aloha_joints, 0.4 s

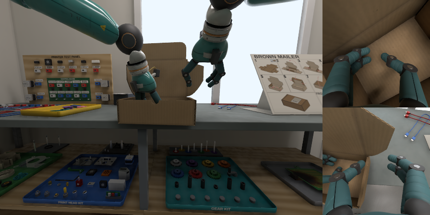R joints 126 66 -78 120 -124 83 -10, 605 -112 924, 74 0 -68, 8 -99 9, 52, tips 0 -35 146, 12 34 146, -12 34 146. L joints 138 56 -106 101 -97 50 -50, 621 50 821, 43 -21 -88, -62 -77 -13, 23, tips 0 19 144, 12 -22 146, -12 -19 145. Torso joints 314. Base. Head 2 8. Camera 178 3 896, 99 3 -14, 3 -100 0
[2.401, 0.975, -1.847, 1.759, -1.696, 0.864, -0.878, 0.18, 0.000, 0.019, 0.144, 0.012, -0.022, 0.146, -0.012, -0.019, 0.145, 2.191, 1.144, -1.355, 2.100, -2.172, 1.444, -0.174, 0.41, 0.000, -0.035, 0.146, 0.012, 0.034, 0.146, -0.012, 0.034, 0.146, 0.314, 0.000, 0.000, 0.000, 0.035, 0.140]

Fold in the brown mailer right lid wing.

[2.385, 0.969, -1.859, 1.755, -1.700, 0.861, -0.877, 0.22, 0.000, 0.023, 0.145, 0.012, -0.022, 0.146, -0.012, -0.023, 0.147, 2.141, 1.349, -1.236, 1.876, -1.618, 1.094, -1.003, 0.41, 0.000, -0.035, 0.146, 0.012, 0.034, 0.147, -0.012, 0.034, 0.147, 0.314, 0.000, 0.000, 0.000, 0.034, 0.139]
